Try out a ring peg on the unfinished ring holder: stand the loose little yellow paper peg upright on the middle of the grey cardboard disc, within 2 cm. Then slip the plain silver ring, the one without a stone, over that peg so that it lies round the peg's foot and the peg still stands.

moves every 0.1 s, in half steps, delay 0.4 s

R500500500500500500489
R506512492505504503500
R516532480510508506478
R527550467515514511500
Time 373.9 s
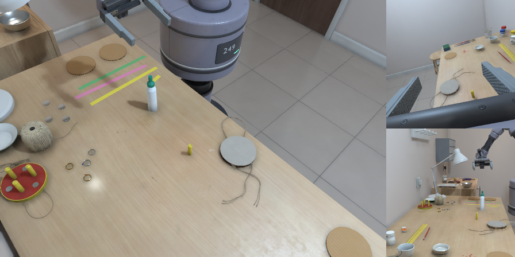C551 R480606410571527435431505428110e474524478

R536566459520518514473
R541574455522520515500
R540576454524522517489
R538576452525524519500
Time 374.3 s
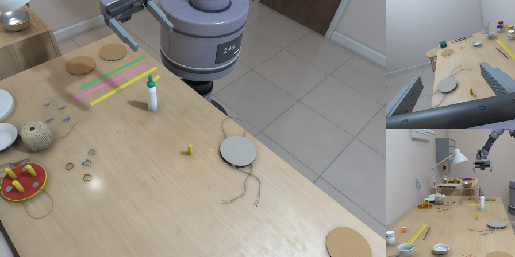C551 R482611407567533433428507431093e476524477

R539578454525524519489
R539578454525522519500
R539578454525522519489
R537578454524524517500
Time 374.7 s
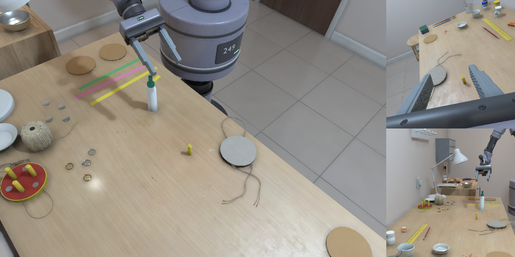C551 R491627397553550431418509443066e482523470

R535578455524524517500
R529576456523522517500
R525572459523520517500
R518560465517516512500
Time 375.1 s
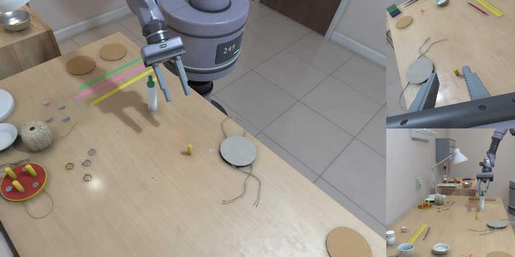C551 R500646385532570436408506461044e494525456

R512546471508510508500
R504530481
R502512491
R500500498500500500500
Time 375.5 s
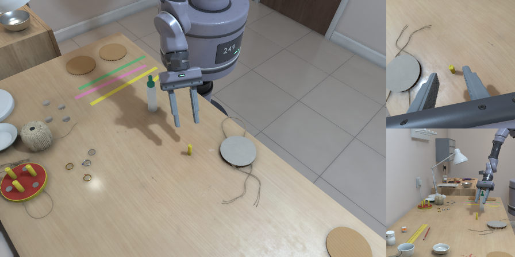C551 R506662377516582445403501475044e504532444

hold
hold
R500502498
R502516491
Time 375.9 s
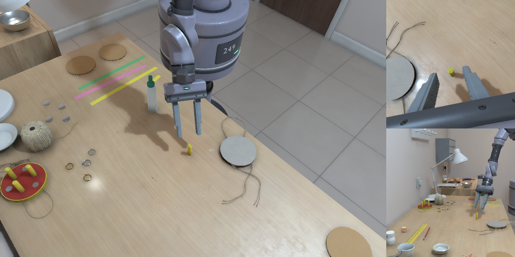C551 R507665374513583445403500476044e505535441

R505532485
R504542481
R504544483500500500489
R505536485
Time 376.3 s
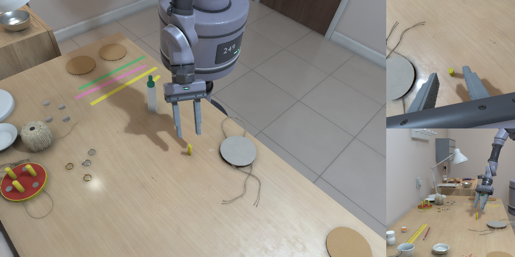C551 R507667373513583445403500476044e505536440

R503528487500500500481
R501516494
R499506496
R500502498
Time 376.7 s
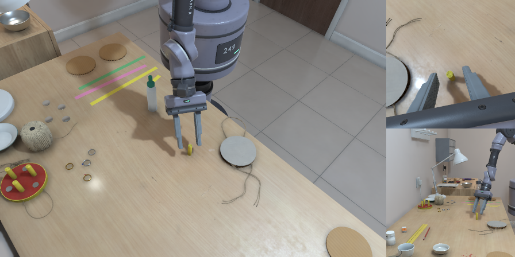C551 R508675370514583446403500476044e505543435

hold
hold
R500500500500500500484
hold
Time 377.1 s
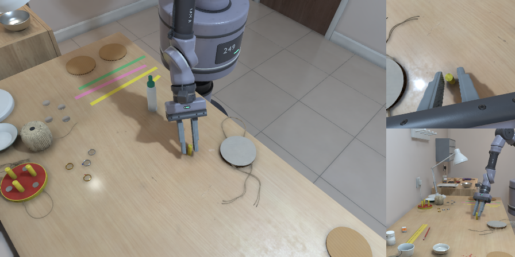C551 R508678368514583446403500476025e505547432

hold
hold
hold
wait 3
R506482501
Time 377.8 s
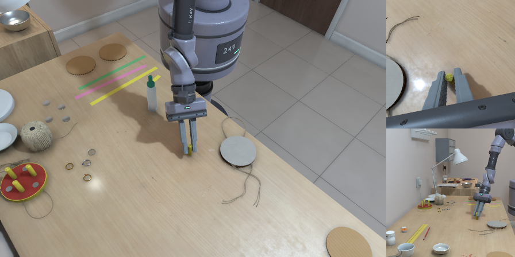C551 R508678368514583446403500476011e505547432

R517460502
R534446504500498500500
R550446503500494500500
R569458504500492500500
R584474507500492500500
R592490505500494500500
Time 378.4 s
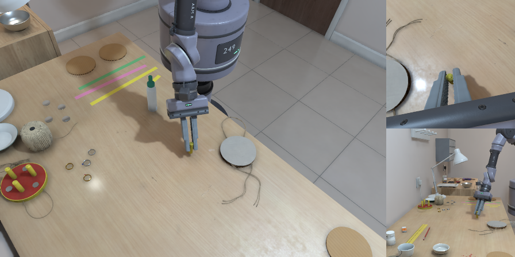C551 R509674369514583446403500476011e506543434

R590502508500494500500
R579512506500492498500
R567520505500494498500
R548526503
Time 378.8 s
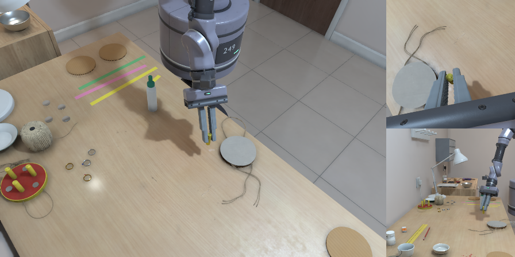C551 R524664370516583446404500472011e516535439

R530526503500498500500
R513516501
R504506501
hold
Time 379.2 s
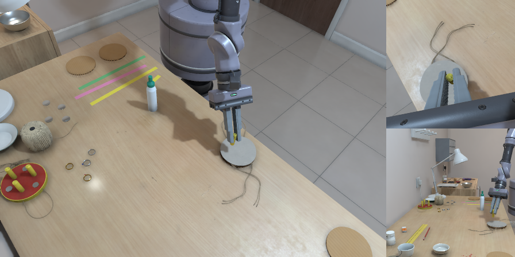C551 R541667371518583447405500468011e527537438

hold
R500510500
R502518500
R502520500
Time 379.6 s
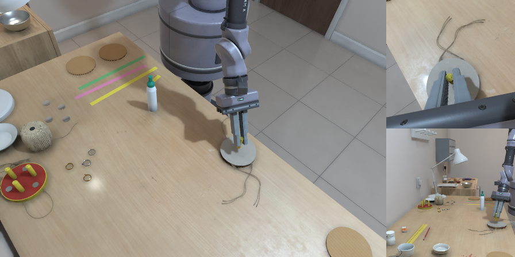C551 R545670371518583447406500467011e530539436

R502516501
R502510500
R500506500
hold
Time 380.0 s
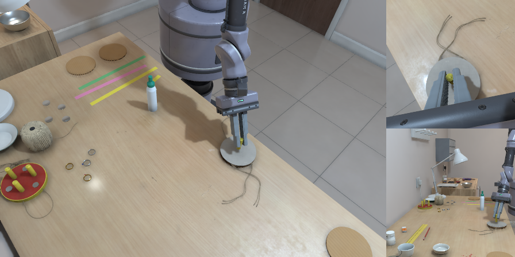C551 R545672371518583447406500467011e530541434

hold
hold
R500500500500500500526
hold
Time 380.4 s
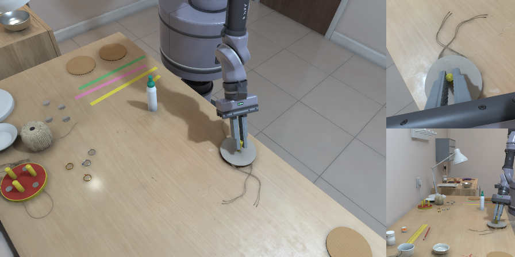C551 R546675371518583447406500467011e530543433

hold
hold
hold
hold
hold
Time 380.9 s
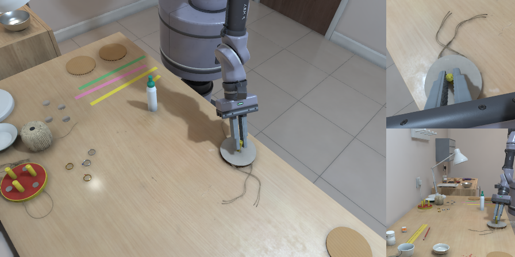C551 R545675372518583447406500467021e530543433

hold
R500478500
R496452499500500500503
R477434499500504500500
R452432499500508500500
R425452497500512500500
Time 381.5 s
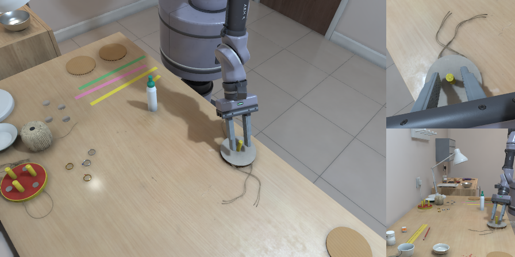C551 R546673371518583447406500467037e530541434

R405478498500514500500
R396496496500516500500
R394504494500518500500
R392508495500516500500
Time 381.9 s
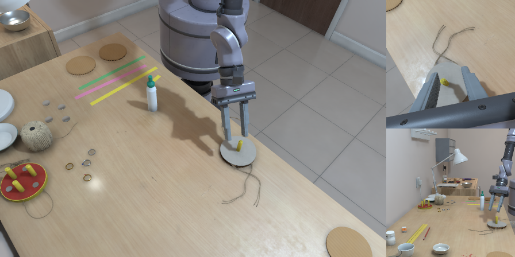C551 R538661371516582446404500471040e526533440

R392510496500516502503
R392510496500518502500
R392508495499518502500
R392510496499516502500
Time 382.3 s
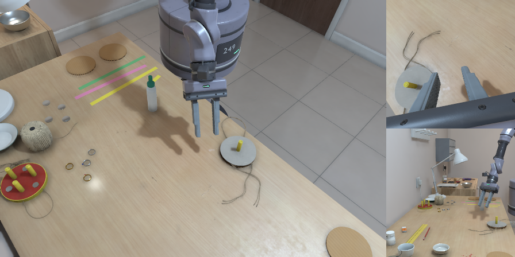C551 R516660370511582444402501482040e515532442

R392510496500516502500
R392508495500518500500
R392510495498518500500
R392510495499518502500
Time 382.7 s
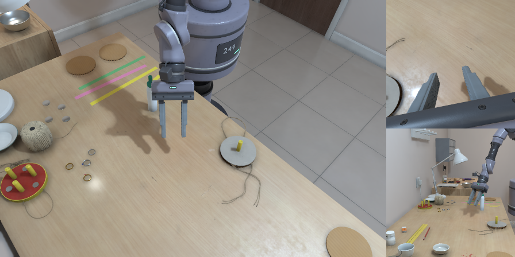C551 R493662370504582443400500494043e503534442

R392510496500518502503
R392514496500516502500
R394520496499516502500
R406528495499514502500
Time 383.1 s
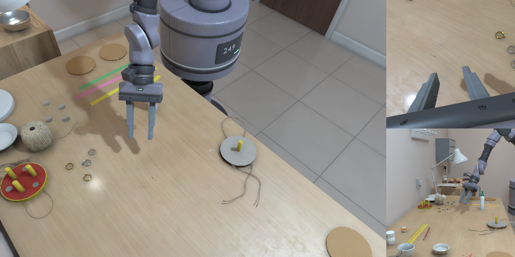C551 R469664369497582443400501506043e491539443

R421534496498512500500
R439532496500508500500
R458526495
R479516497
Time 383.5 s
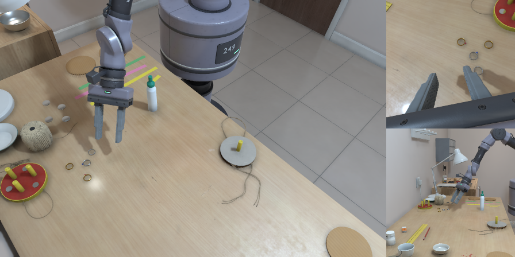C551 R445669369490582444402500518046e478548444

hold
hold
hold
hold
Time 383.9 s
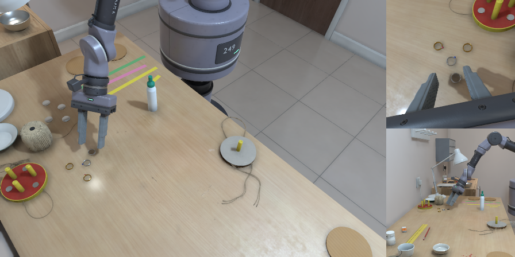C551 R435675368488582444402501522046e474554443

R500500500
R497508497500500500487
R493522489
R493530487
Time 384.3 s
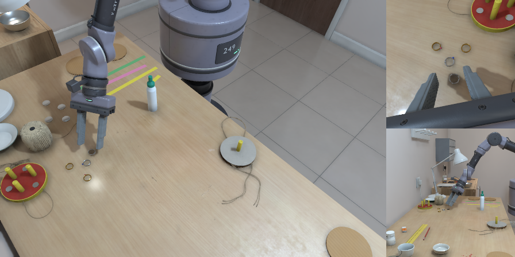C551 R435675368488582444402500522046e473555443

R496530493
R497520497
R498510499
R500504500
hold
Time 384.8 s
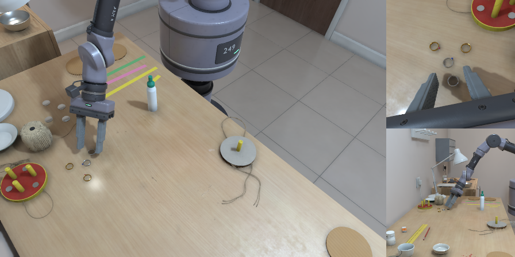C551 R434679366488582444402500522046e472559442

hold
R500500500500500500483
hold
hold
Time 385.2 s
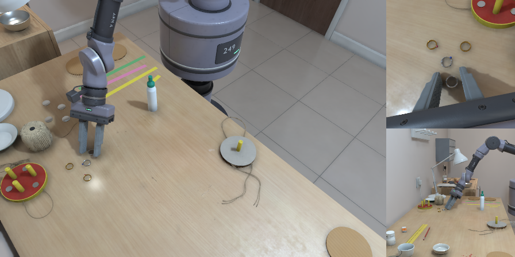C551 R434682366488582444402500522033e472562441

hold
hold
hold
R515484501
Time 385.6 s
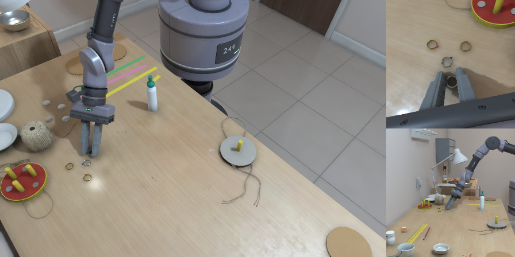C551 R434682366488582444402500522021e472562441

R529464501
R548444501500496500500
R562436502500492500500
R575438505500488500500
R587446504500484500500
R596460504501482498500
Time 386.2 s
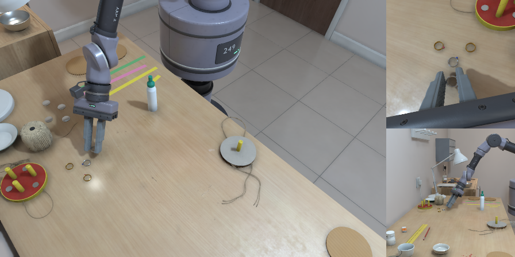C551 R439675366488582444402500521021e476554442

R601474503501482498500
R604488504500482498500
R606496504500482498500
R608500504500482498500
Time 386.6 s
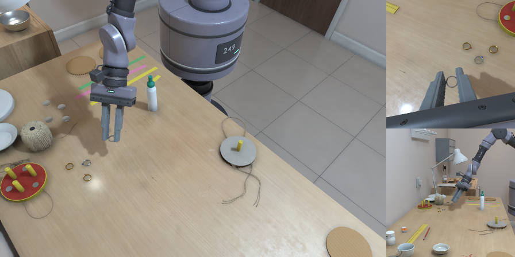C551 R457663367493582443401499511021e485541444

R608502505500484500500
R606502506500484500500
R606502504501482498500
R606502504501482498500
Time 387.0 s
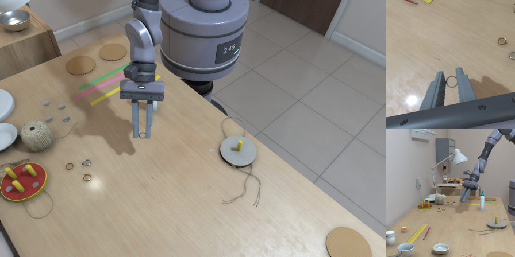C551 R477661367499582442400500500021e493537444

R608502505500482498500
R608500505500482498500
R606502504500482498500
R606504504500484498500
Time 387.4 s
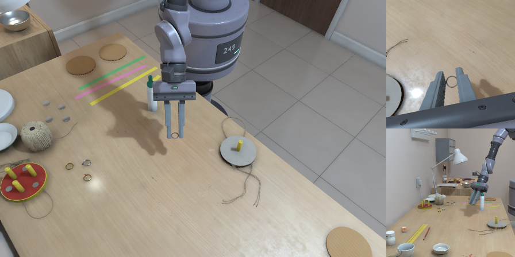C551 R502661369507582443401499487021e506534442

R604506504500484498500
R594510505500484498500
R581516504500488498500
R563518504
